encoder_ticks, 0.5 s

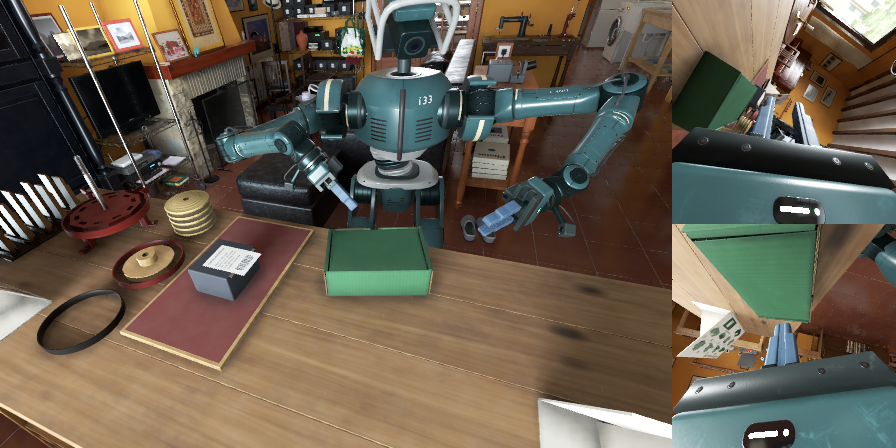R joints 72 58 -59 120 -79 65 -46, 425 -107 1022, 18 68 -71, -93 -11 -34, 0. L joints 126 68 -143 114 -144 -20 -19, 504 182 1037, 55 -82 -19, 35 2 94, 26. Torso joints 350. Base. Camera 1078 -3 1450, -79 -18 -59, -17 98 -6
2867,2707,1372,3409,1154,2788,1522,0,3486,2822,422,3348,414,1824,1828,26,350,0,0,2048

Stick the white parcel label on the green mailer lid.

2866,2708,1373,3409,1155,2787,1521,0,3485,2822,423,3349,415,1826,1828,26,350,0,-7,1940
